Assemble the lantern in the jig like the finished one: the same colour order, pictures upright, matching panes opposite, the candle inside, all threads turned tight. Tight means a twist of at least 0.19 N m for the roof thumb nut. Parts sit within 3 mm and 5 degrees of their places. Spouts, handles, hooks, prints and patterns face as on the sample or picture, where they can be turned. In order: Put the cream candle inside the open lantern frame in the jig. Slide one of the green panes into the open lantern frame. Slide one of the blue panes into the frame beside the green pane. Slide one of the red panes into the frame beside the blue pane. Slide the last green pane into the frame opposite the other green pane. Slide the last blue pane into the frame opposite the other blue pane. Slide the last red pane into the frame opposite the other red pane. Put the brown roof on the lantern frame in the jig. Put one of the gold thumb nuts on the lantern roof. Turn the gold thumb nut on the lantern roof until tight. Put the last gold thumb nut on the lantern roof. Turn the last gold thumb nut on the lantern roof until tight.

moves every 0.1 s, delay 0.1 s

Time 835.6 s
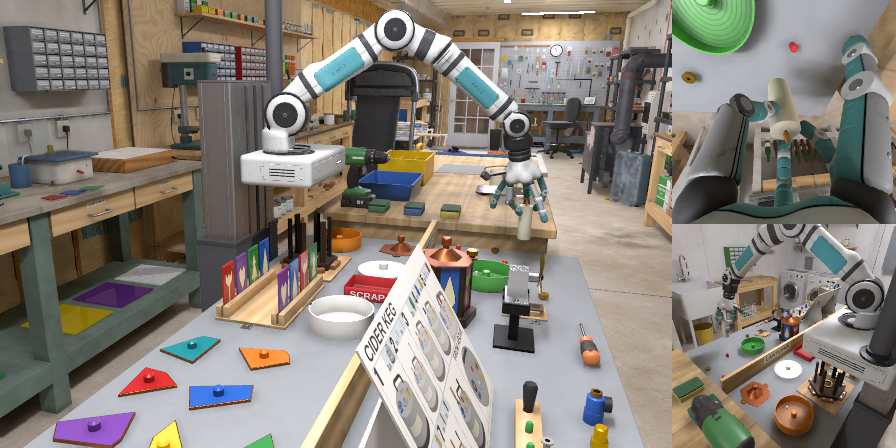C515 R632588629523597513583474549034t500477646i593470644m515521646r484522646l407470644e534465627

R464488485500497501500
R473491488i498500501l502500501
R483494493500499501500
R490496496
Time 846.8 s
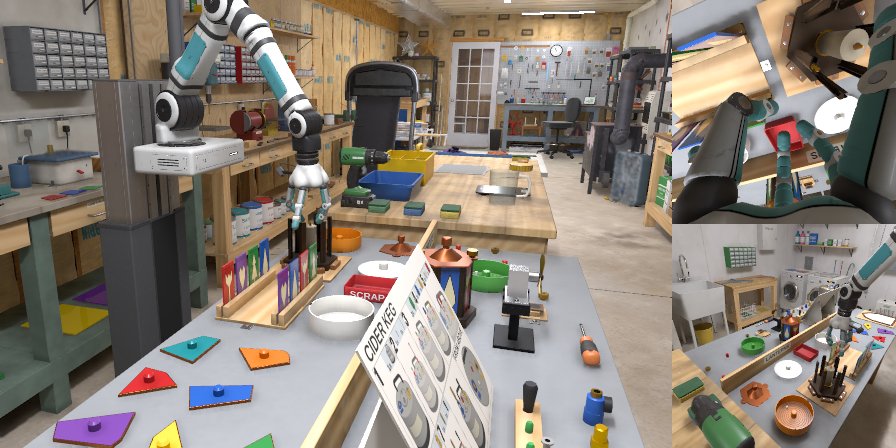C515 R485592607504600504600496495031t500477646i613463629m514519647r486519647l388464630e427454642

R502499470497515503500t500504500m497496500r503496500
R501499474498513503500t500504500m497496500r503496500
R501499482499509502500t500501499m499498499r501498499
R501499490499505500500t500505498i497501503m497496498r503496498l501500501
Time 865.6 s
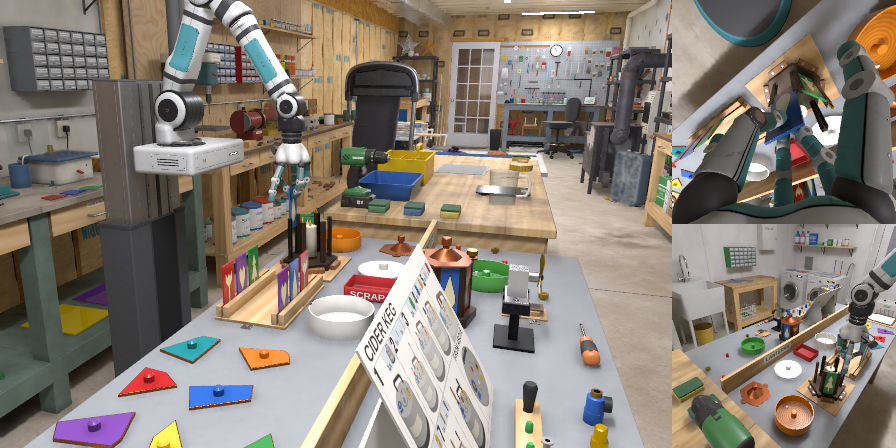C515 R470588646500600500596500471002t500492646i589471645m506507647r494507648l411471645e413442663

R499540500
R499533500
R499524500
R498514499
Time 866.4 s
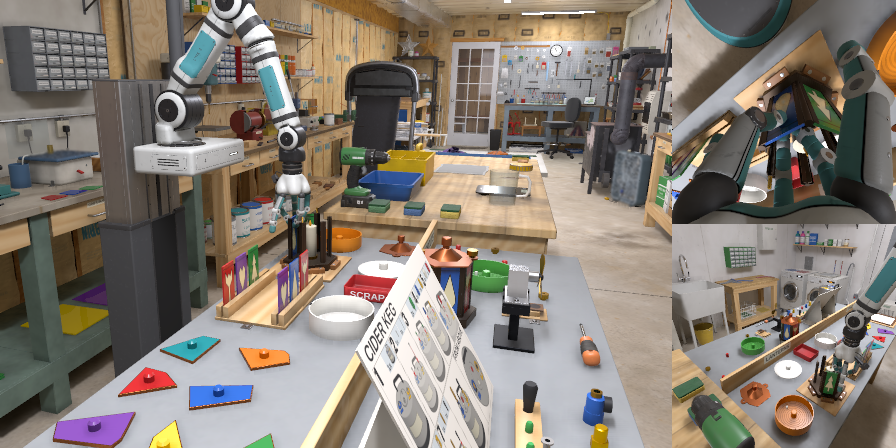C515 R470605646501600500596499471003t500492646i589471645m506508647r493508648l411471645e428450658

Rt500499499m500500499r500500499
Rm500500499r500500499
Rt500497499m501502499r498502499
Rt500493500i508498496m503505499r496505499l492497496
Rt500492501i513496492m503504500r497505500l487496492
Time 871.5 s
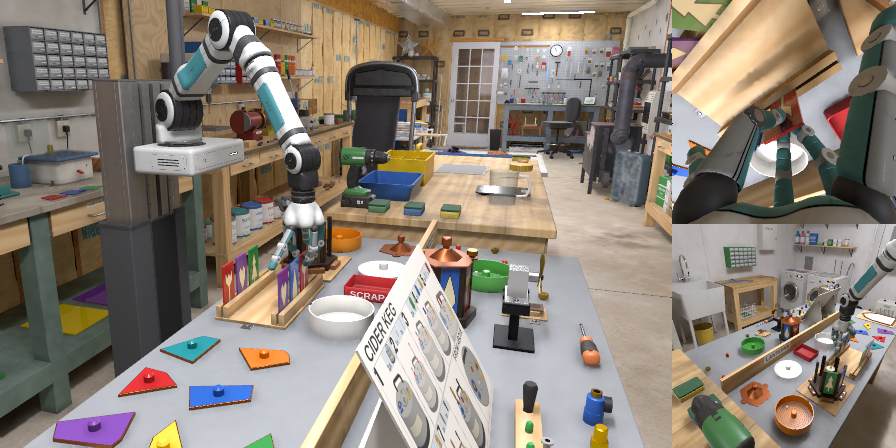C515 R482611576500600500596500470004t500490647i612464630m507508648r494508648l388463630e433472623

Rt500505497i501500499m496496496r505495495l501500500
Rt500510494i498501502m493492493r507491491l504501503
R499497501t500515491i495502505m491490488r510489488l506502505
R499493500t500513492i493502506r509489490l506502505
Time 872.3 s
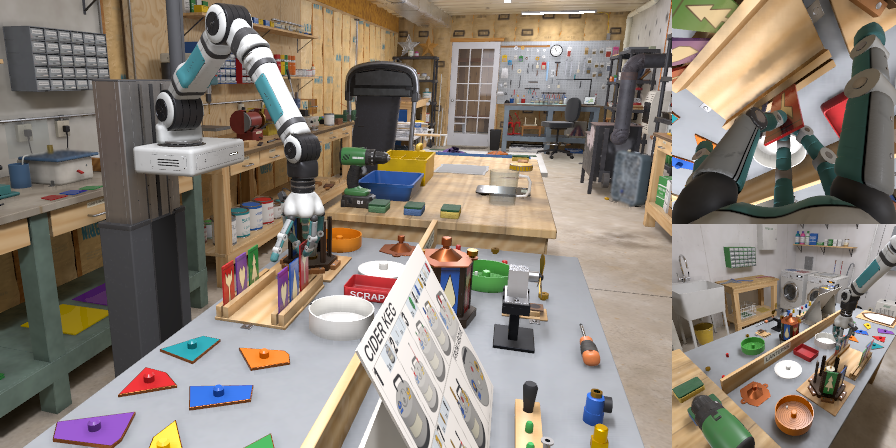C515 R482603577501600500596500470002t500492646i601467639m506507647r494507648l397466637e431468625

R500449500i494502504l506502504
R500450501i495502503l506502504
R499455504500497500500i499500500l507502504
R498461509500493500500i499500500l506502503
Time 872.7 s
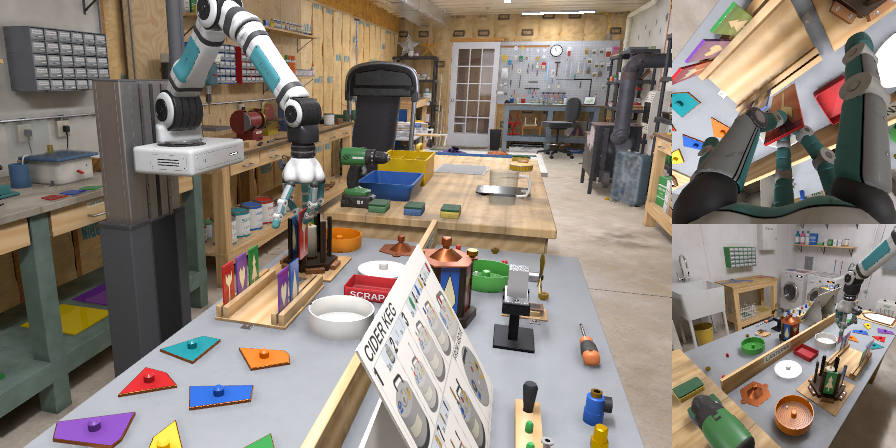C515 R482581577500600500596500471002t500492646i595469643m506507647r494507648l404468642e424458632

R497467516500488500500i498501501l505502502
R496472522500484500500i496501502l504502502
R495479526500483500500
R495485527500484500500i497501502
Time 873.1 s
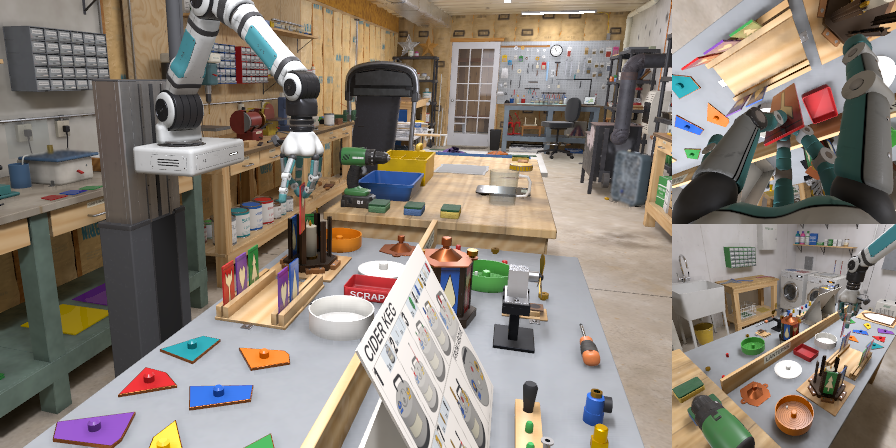C515 R481568584500600500600500490002t500492646i594469643m506507647r494507648l410471644e418450640

R495491529501484500500
R494495531501483500500
R493498533500483500500
R493499535500483500500i500500499m490489491
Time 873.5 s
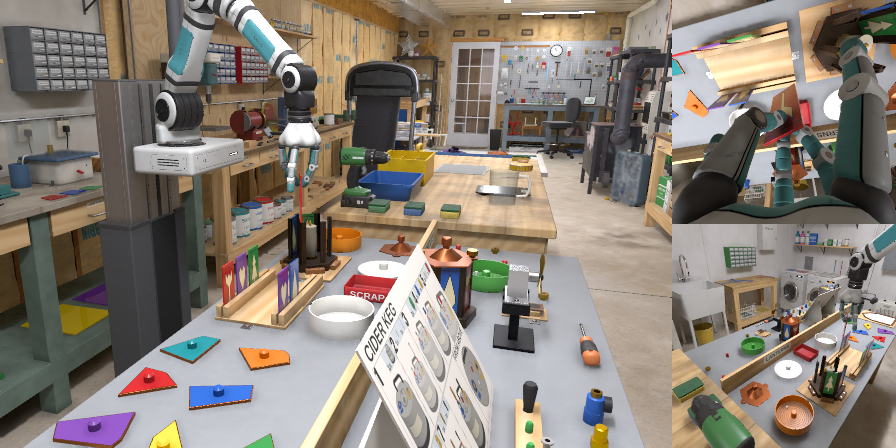C515 R479565597500600500599500516002t500492646i592470645m506507647r494507648l411471645e413445648

R494500536500483501500
R494500535500483501500
R493500535501483500500i498501501
R492500535501483500500
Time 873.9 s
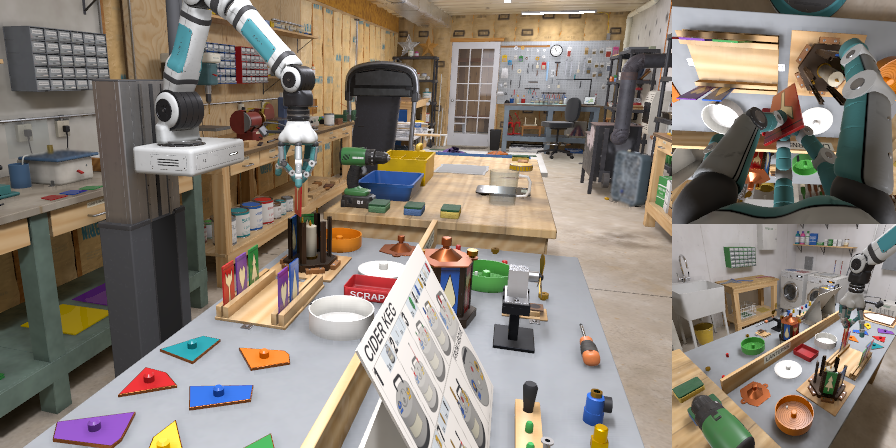C515 R476565613499600499591501541002t500492646i591470644m506507647r494507648l411471645e408441656

R493499535500483500500
R494500534500484500500
R494503529501486500500
R495505522501489500500
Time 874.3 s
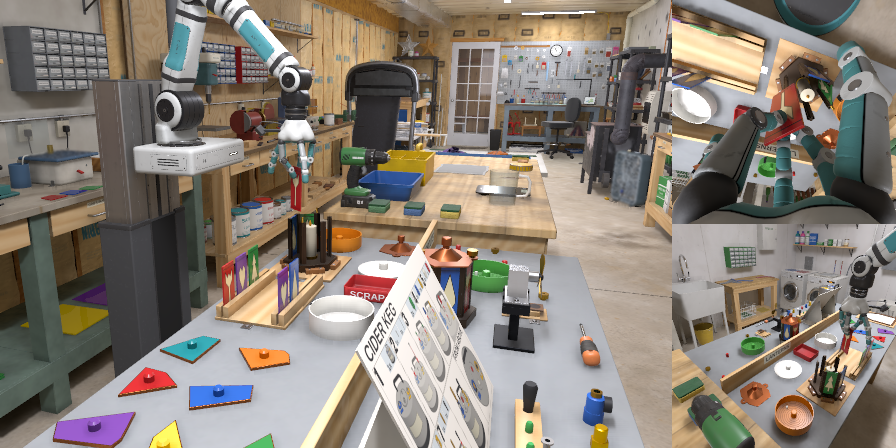C515 R473566630500600499577501564002t500492646i589471645m506507647r494507648l411471645e402439663

R497506512501494500500
R498505504
R498503500
hold
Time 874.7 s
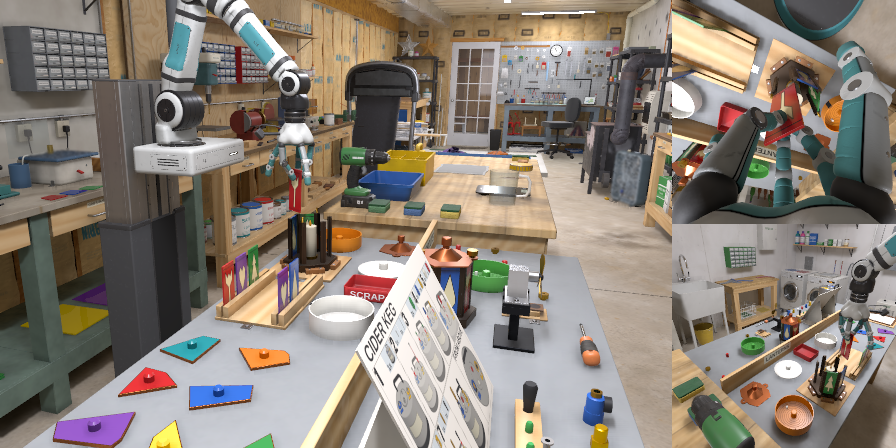C515 R473568633499600500573500568002t500492646i589471645m506507647r494507648l411471645e402439664

hold
R499499500
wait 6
R499499498
hold
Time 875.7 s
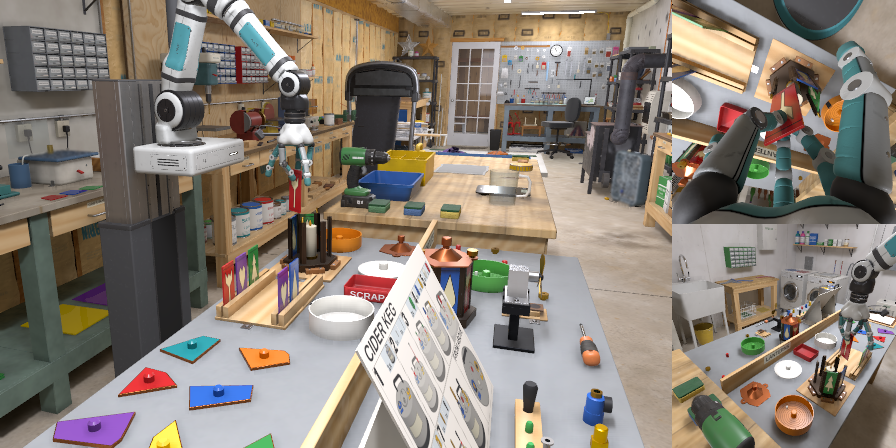C515 R473568633500600500573500568002t500492646i589471645m506507647r494507648l411471645e403439664

Rm490490492r510487490
hold
hold
R498504500500499499500
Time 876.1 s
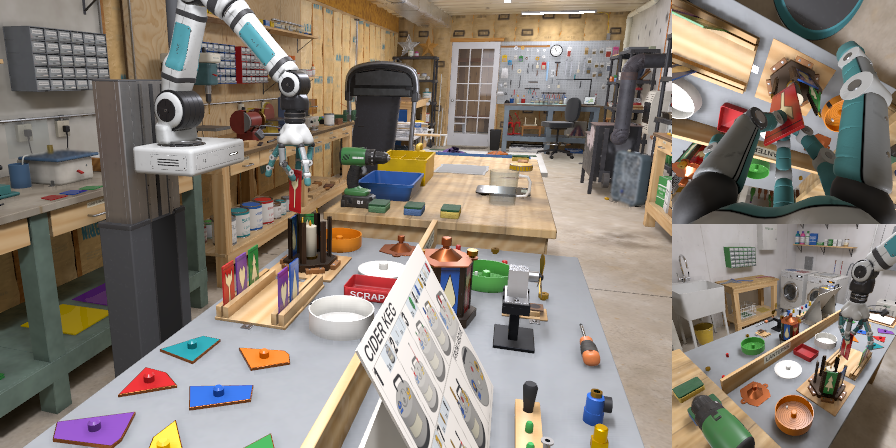C515 R473568633500600500573500568002t500492646i589471645m506508647r494507648l411471645e403439664

R497509500500498498500
R497511500500499497500
R498510499
R498510499500499499500
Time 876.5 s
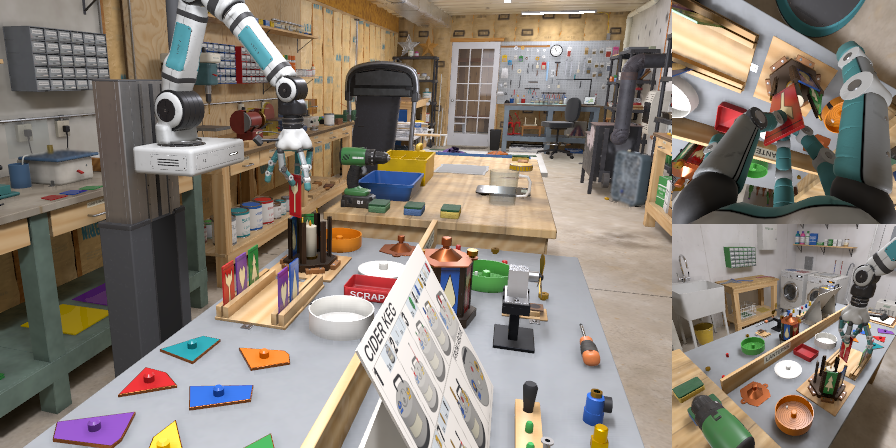C515 R472573633503600500572498569002t500492646i589471645m506508647r494507648l411471645e404439663

R498509500
R499508500
R499506500
hold
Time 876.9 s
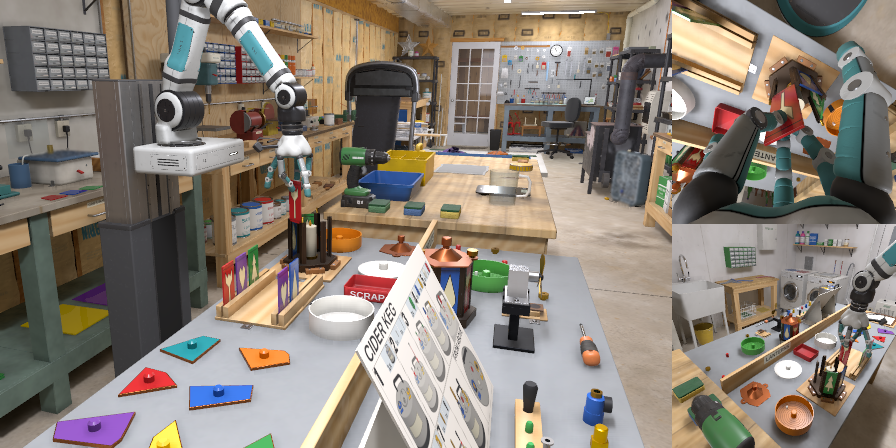C515 R472577633503600500572498570002t500492646i589471645m506508647r494507648l411471645e407440662

hold
hold
R499506499
R499514499
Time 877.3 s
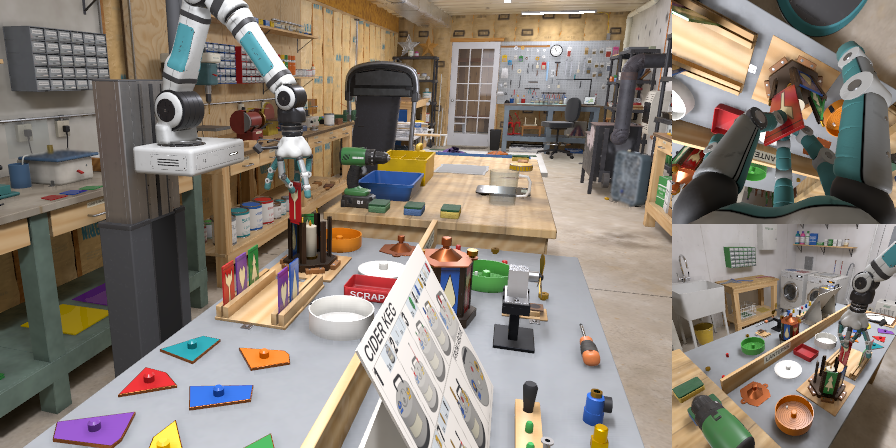C515 R472578633503600500572498570002t500492646i589471645m506508647r494507648l411471645e408440661

R499525499
R499535500
R499541500
R499540500
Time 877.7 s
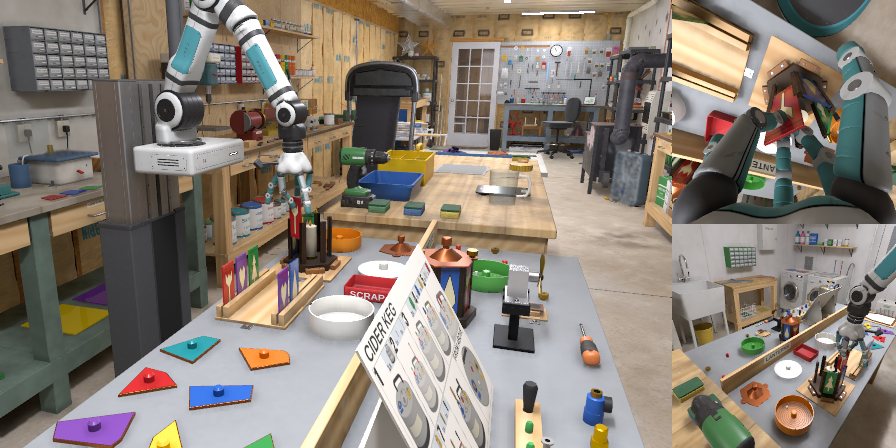C515 R472590633503600500572498570002t500492646i589471645m506508647r494507648l411471645e415444658

R499533499
R498524500
R498514500
R498508500t500509495m492492494r508491493
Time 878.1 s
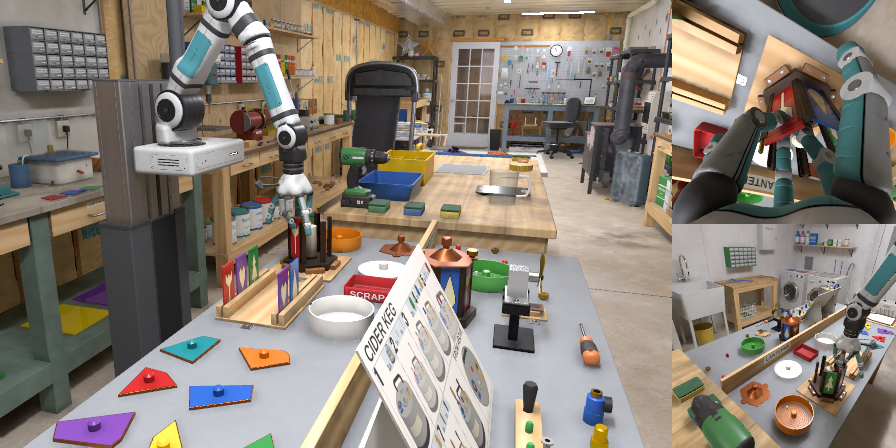C515 R472604633503600500572498570002t500492646i589471645m506508647r494507648l411471645e427451653

R498504499t500503498m497497498r503497498
Rt500499500m500501500r499500500
R499500500
Rt500499500m500500499r500500499
Rt500499499m501500499r500500499
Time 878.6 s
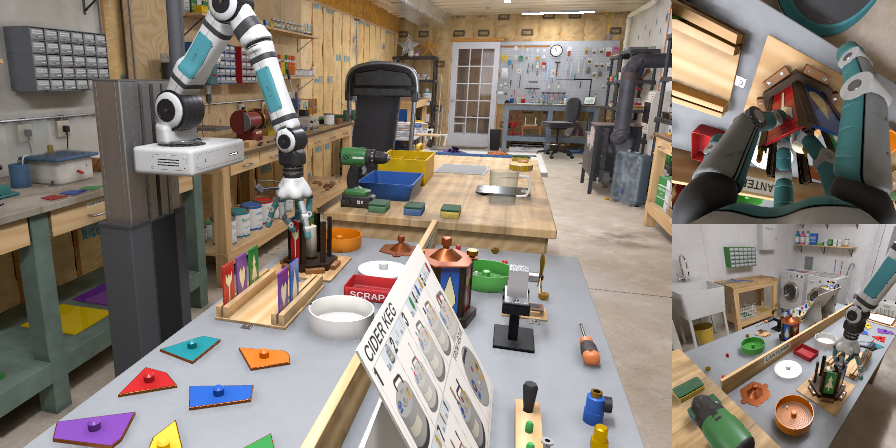C515 R472606633503600500572498570005t500491646i589471645m507509648r493509649l411471645e429452652

Rt500497499m502502499r499502499
Rt500492500i508497496m503505499r496506499l492497496
Ri515495492l487496492
Rt500496501i518494488m502503500r498504499l484495490
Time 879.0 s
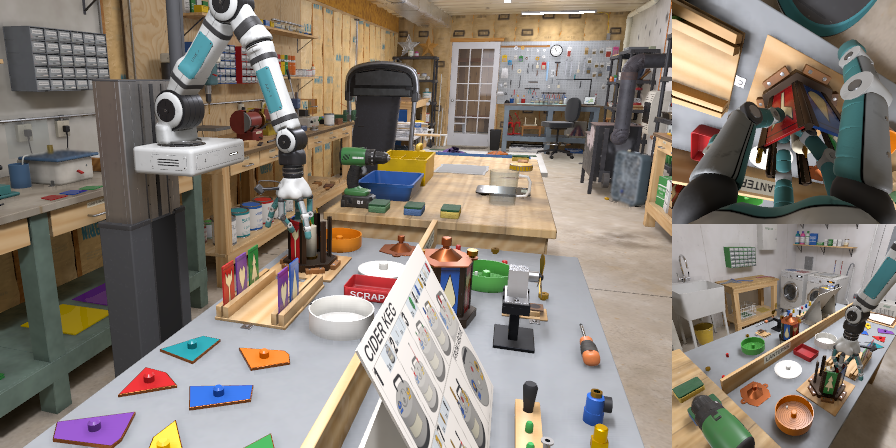C515 R472606633503600500572498570013t500486646i592470644m509512647r491511647l408470644e429452652

R499498499i515495489m501501500l487496491
R499492499r501500500l490497493
R499486499500501500500i507498494l492497494
R497478498500506500500l494498495
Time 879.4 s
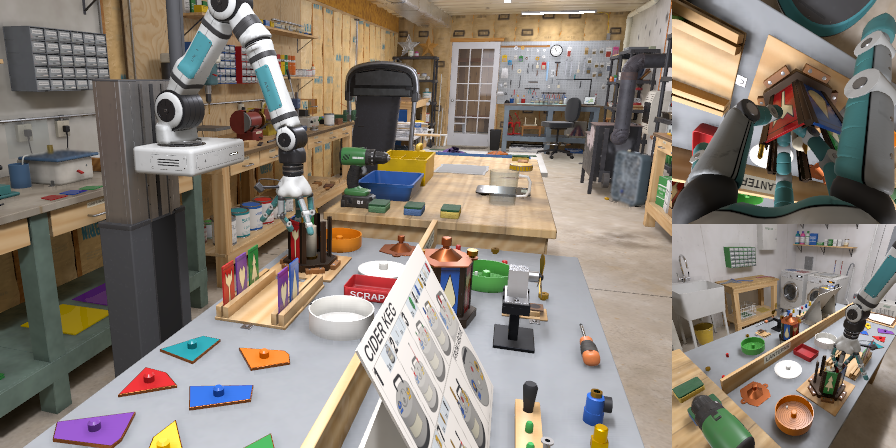C515 R472603633503600500572498570018t500484646i608465633m510513647r490514647l392465633e428451652

R496474496500512500500i503499497
R493477489500515500500
R490485482501517501500i502499498
R487492476501518501500i503499497
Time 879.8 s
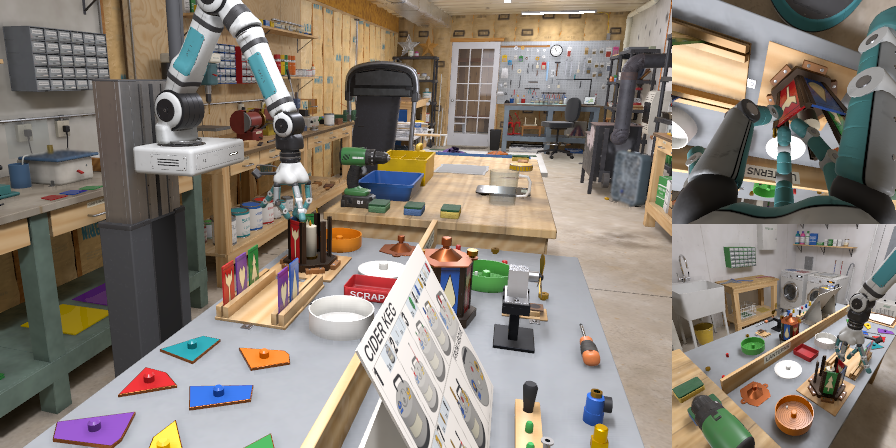C515 R470594629503600500583498555017t500484646i610464631m510513647r490514647l388464630e420446654

R485497471500518500500
R483499469500518500500i502500498
R483499469500518501500
R483499470500517501500i502499498
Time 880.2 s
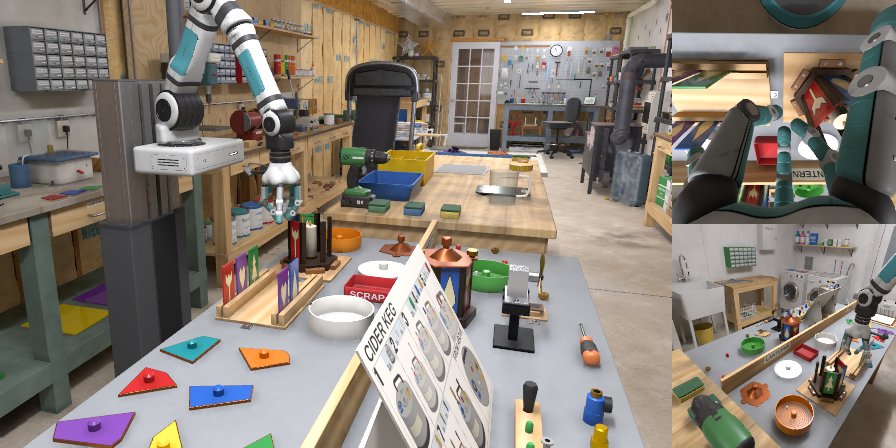C515 R464593617502600500595498530017t500484646i611464631m510513647r490514647l387464629e416446650

R483499470500517501500
R483499469500518501500
R483499469500518500500i501500499
R483499470500518500500
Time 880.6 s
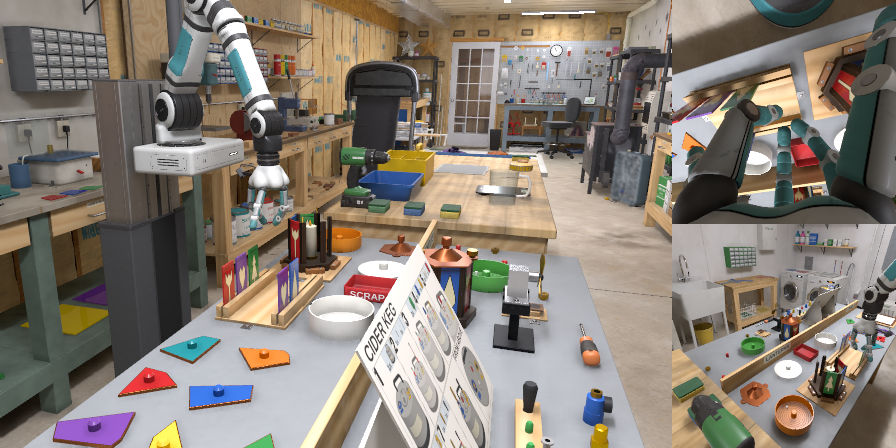C515 R457593603501600501600499503017t500484646i613463629m510513647r490514647l387464629e414447644

R484498470499517501500
R484499472499516501500
R486499476500515501500
R490499484500510500500
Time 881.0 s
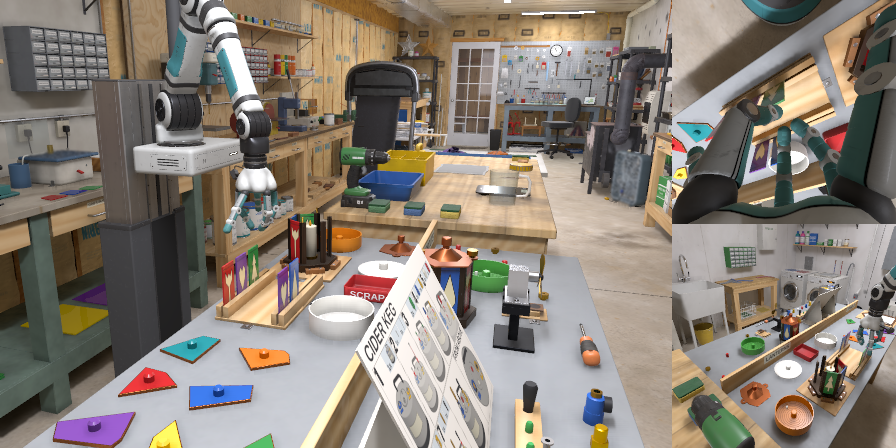C515 R450592590500600500598500478017t500484646i613464629m510513647r490514647l387464629e411448638

R494499491499505500500
R497499497
R499499500500501500500
hold
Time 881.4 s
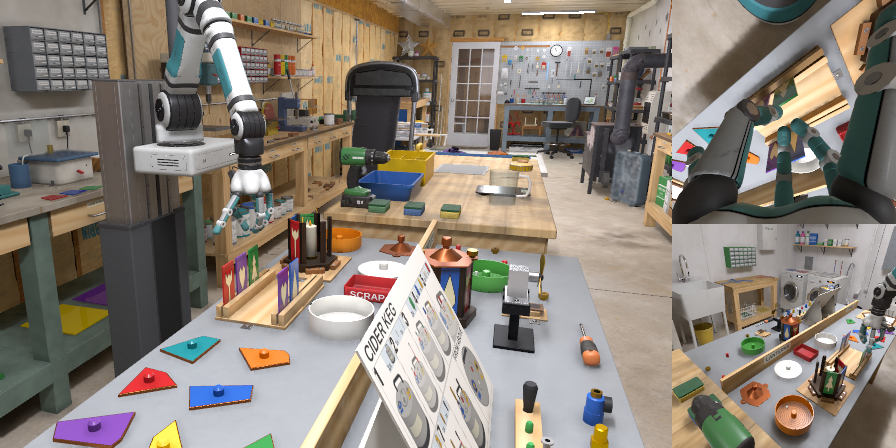C515 R449592586500600500596500471017t500484646i613464629m510513647r490514647l387464629e410449636

hold
hold
hold
hold
hold
R499499501
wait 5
R500506501
R500514501
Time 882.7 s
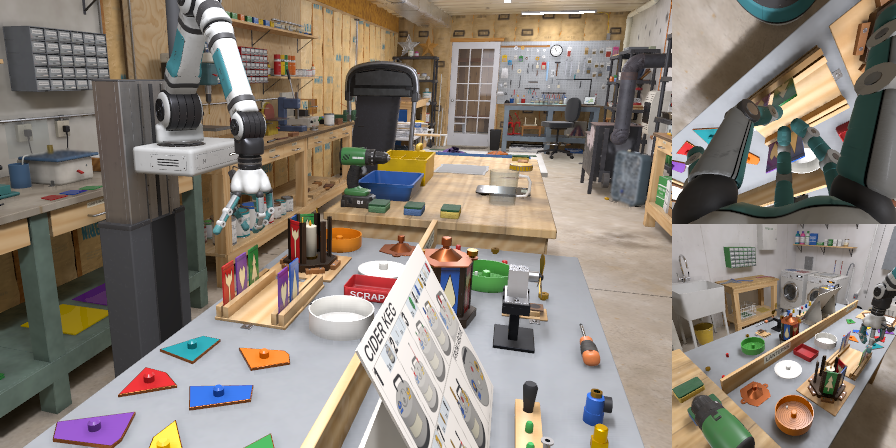C515 R449592587500600500595500470017t500484646i613464629m510513647r490514647l387464629e410449636

R500524500
R500530500
R499528500
R499521500499500500500t500501500m499499500r501498500
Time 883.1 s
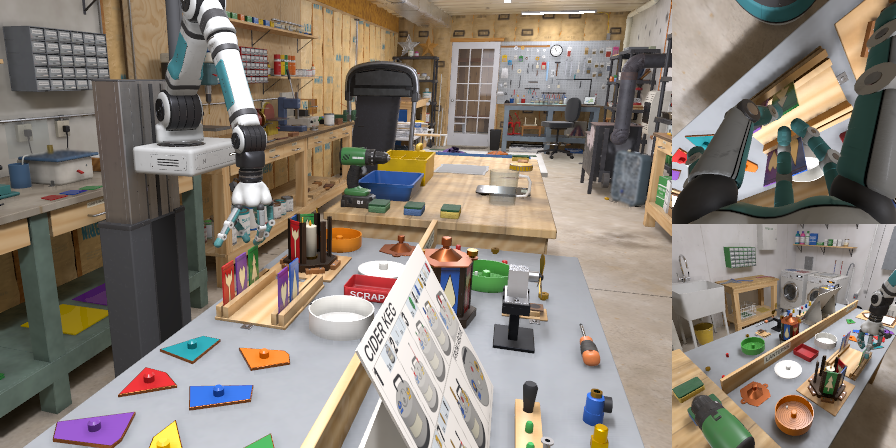C515 R449602587500600500595500470017t500484646i613464629m510513647r490514647l387464629e415454630

R499513500t500505500m497496500r503495500
R499507501
R499504501t500505500m497496500r504495499
R499504501t500505500m497496500r504495499
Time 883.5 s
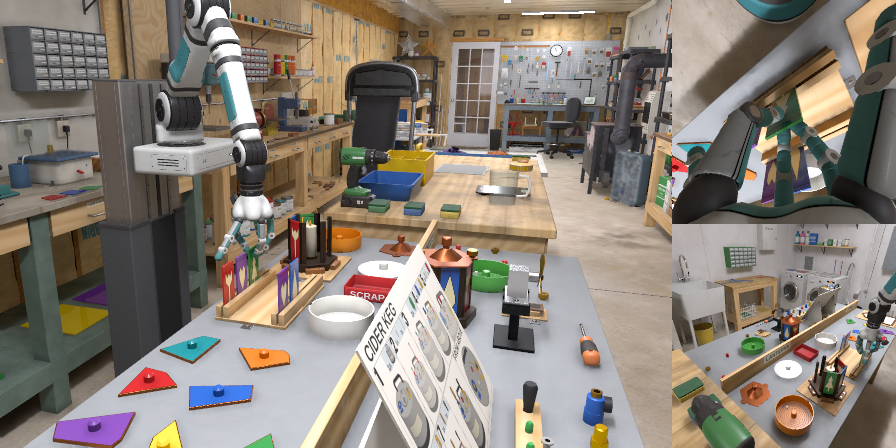C515 R449609587500600500595500470009t500488647i613464629m508510647r493510647l387464629e418458626

Rt500505500m496496500r504495501
Rt500505500m496495500r504494502
Rt500501499m495494501r502498498
Rt500505496i498500502m495495495r505494493l501500501
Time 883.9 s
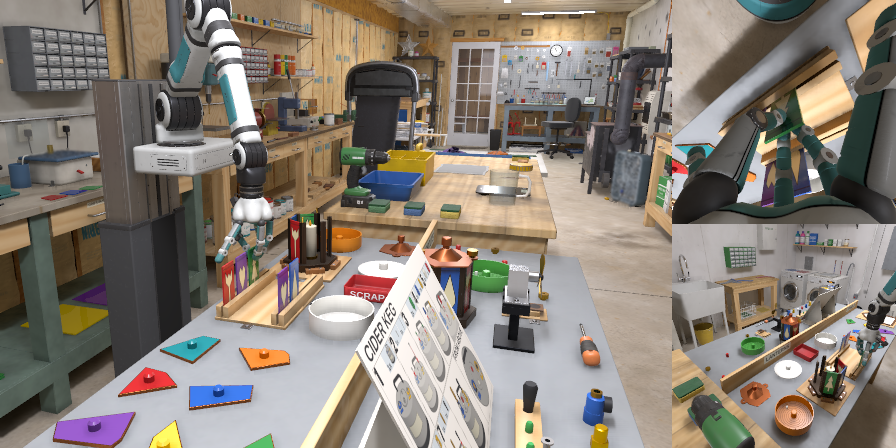C515 R449610587500600500595500470004t500491648i613464629m507508649r494508650l387464629e418459626

Rt500511493i495501505m493492492r508490490l505501504
R499497500t500515491i494502505m491490489r509489490l506502505
R499492500i494502505l506502505
R499482501i494502505r509488491l506502505
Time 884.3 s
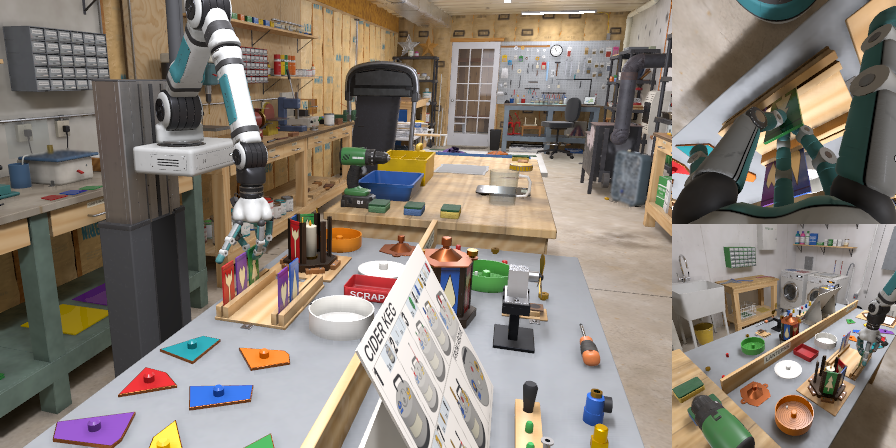C515 R449610587500600500595500470002t500492646i609464632m507507648r494507648l391465633e418458626

R499471501i494502505l506502505
R499458500i494502505l506502505
R499449500i494502504l506502504
R500446501
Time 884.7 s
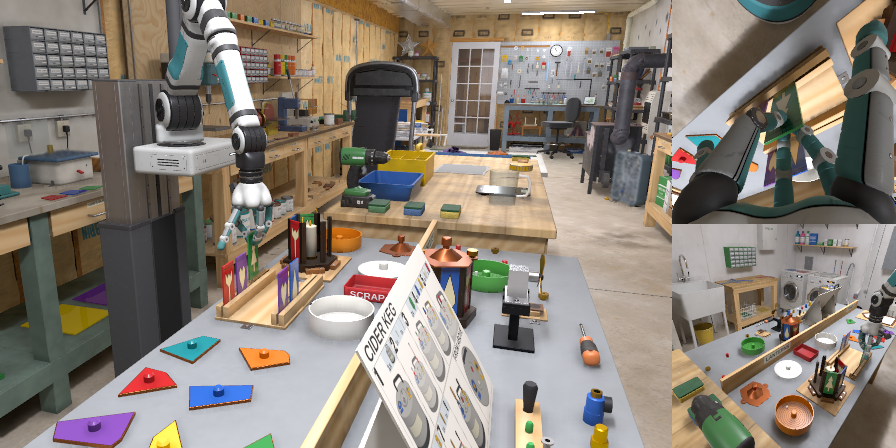C515 R449598587500600499595500470002t500492646i603467638m506507648r494507647l397467638e413452633

R501448502501501500500
R504456506501506500500i497501502l504501502
R508464511500511500500i495502503l505502503
R514470516500515501500
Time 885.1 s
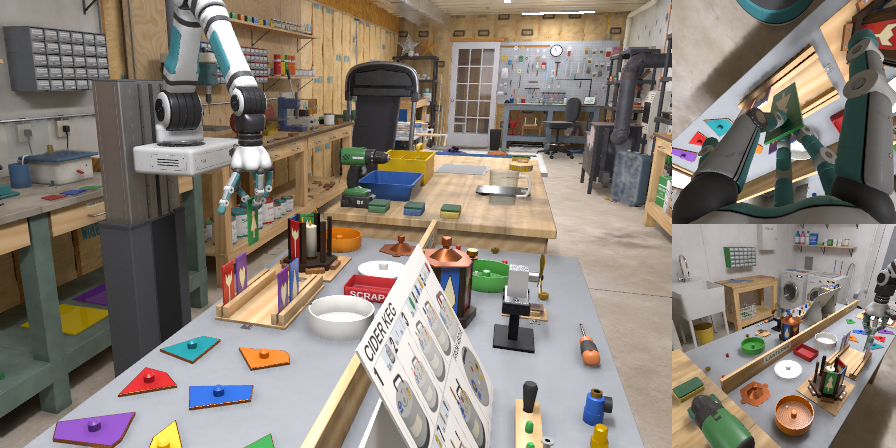C515 R450576588500600500594500466002t500492646i598468641m506507648r494507647l402468641e404443645

R517475520501517500500i497501501l504501502
R518483521500517500500i498501501
R519490522500518500500
R521496524501518500500i497501501l503501501
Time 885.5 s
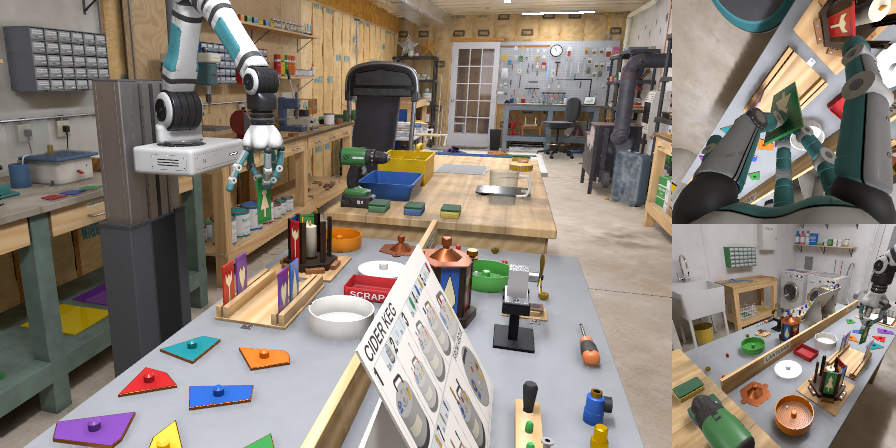C515 R457565596500600499583500445002t500492646i593470643m506507648r494507647l408470644e401440654

R522498526501518499500
R523499527500518499500
R524500528500518500500i498500501m491490492
R524500528501518500500
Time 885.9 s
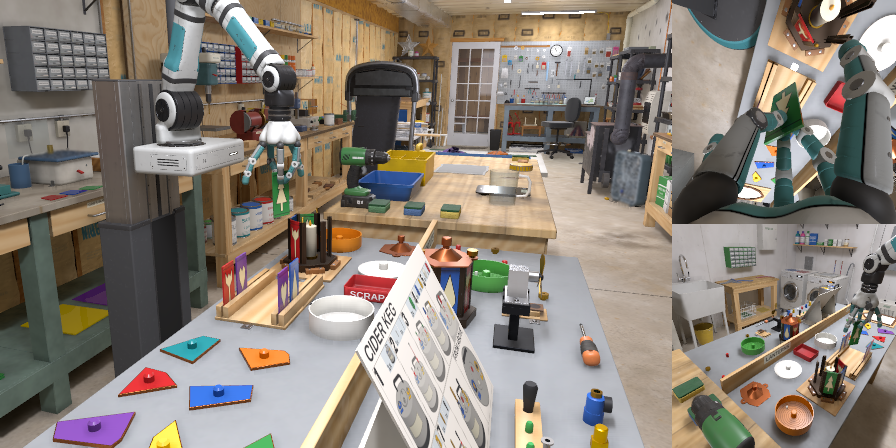C515 R467565607500600500565500424002t500492646i590471644m506507648r494507647l411471645e403440657

R524500528501519499500
R524500528500519499500
R523500528500518500500
R520502524500516500500
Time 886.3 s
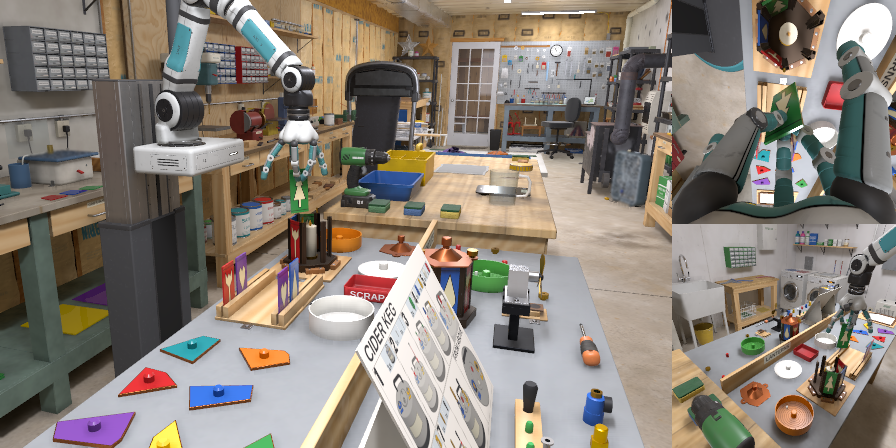C515 R479565622499600500538500407002t500492646i589471645m506507648r494507647l411471645e408441660

R516504518501513499500
R509506511501507499500
R502506504
R499503500
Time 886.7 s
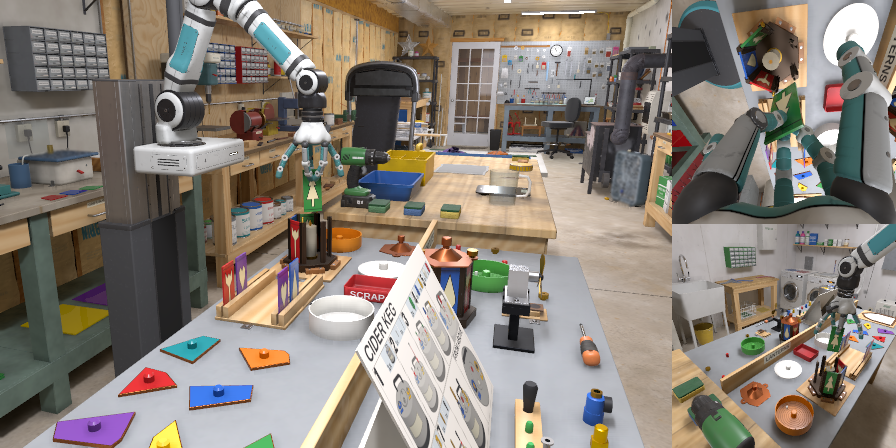C515 R485567629499600500523500403002t500492646i589471645m506507648r494507647l411471645e411442660

Rm491491492r510487490
hold
hold
hold
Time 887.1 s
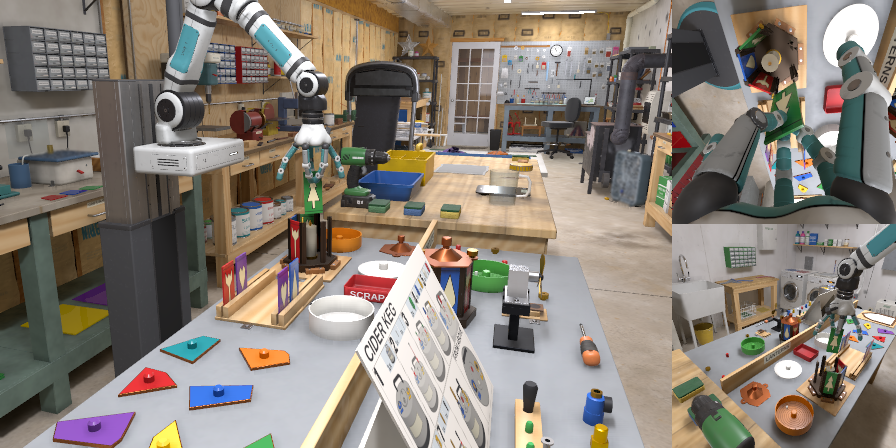C515 R485568629500600500523500403002t500492646i589471645m506507647r495507647l411471645e412442660

hold
hold
R498499499
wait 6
R500504500499500501500
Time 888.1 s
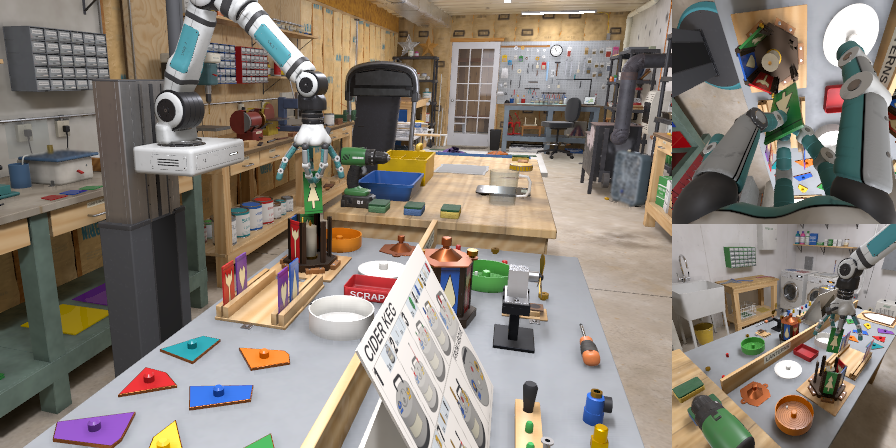C515 R485568628500600500523500403002t500492646i589471645m507507647r495507647l411471645e412442660

R501509500498500502500
R501511501498500502500t501512493m491492494
R500510500498500502500
R499510500
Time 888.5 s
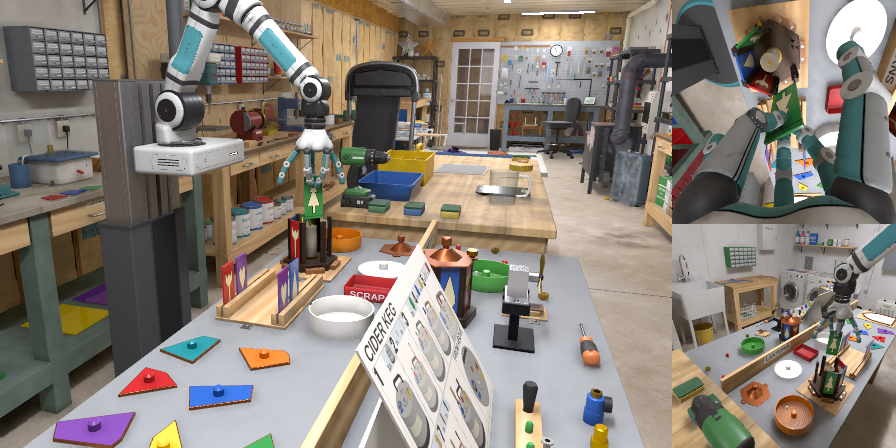C515 R486572629497600498523499403002t500492646i589471645m507508648r495507647l411471645e415443659

R499509500499500500500t501512492m491489491
R498507500
R499505500
R499503499
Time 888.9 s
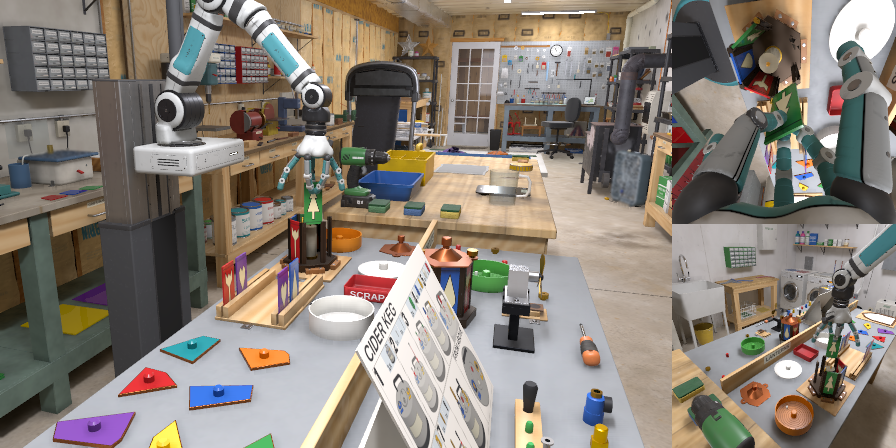C515 R486576629496600496523497403001t500492646i589471645m506507647r495507647l411471645e418445659

hold
hold
hold
R499505500
R499513500
